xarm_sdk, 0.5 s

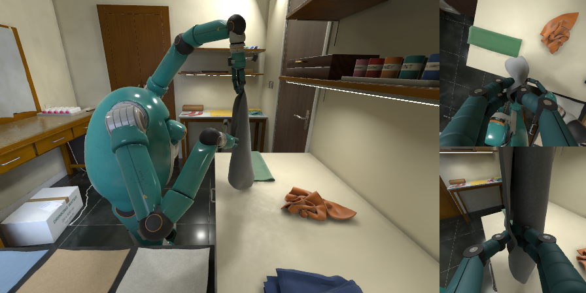R 396 -99 1050, 49 79 -36, 86 -52 1, 0, tips 0 -10 146, 12 5 147, -12 7 148. L 434 -59 1271, 15 13 -98, 11 -99 -11, 0, tips 0 4 145, 12 -5 147, -12 -2 145. Base. Camera 215 -911 1347, 15 92 -36, 99 -15 1
right.set_servo_cartesian([395.8, -98.7, 1050.3, 178.1, -68.7, 60.5])
right.set_gripper_position(0)
right.move_thumb(0.0, -10.0, 146.0)
right.move_index(11.5, 4.7, 147.1)
right.move_middle(-11.5, 7.1, 147.9)
left.set_servo_cartesian([433.9, -58.7, 1271.4, -173.5, -9.1, 5.1])
left.set_gripper_position(0)
left.move_thumb(0.0, 3.8, 145.3)
left.move_index(11.5, -5.1, 147.1)
left.move_middle(-11.5, -1.9, 145.4)
base.move(0.0, 0.0, 0.0)

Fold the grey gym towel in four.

right.set_servo_cartesian([395.2, -126.0, 1071.6, 170.0, -61.4, 70.7])
right.move_thumb(0.0, 20.9, 126.7)
right.move_index(11.5, -19.8, 133.2)
right.move_middle(-11.5, -19.7, 133.1)
left.set_servo_cartesian([430.0, -43.8, 1278.3, -180.4, -6.1, 16.4])
left.move_thumb(0.0, -23.9, 126.6)
left.move_index(11.5, 19.9, 132.7)
left.move_middle(-11.5, 17.3, 133.6)
